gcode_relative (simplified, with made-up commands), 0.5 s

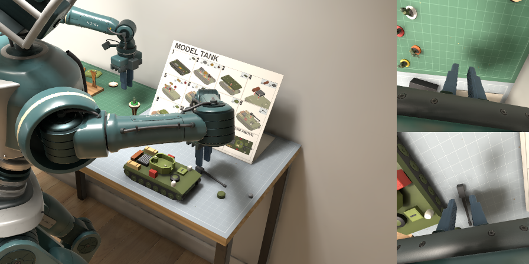R 482 -83 51, 1 -2 -100, 95 32 1, 26. L 418 378 92, -1 0 -100, 92 38 -1, 18. Base. Camera -118 -1010 888, 44 71 -56, 87 -48 7

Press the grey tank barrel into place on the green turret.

T1 G91 G1 X-2.9 Y7.0 Z-0.5
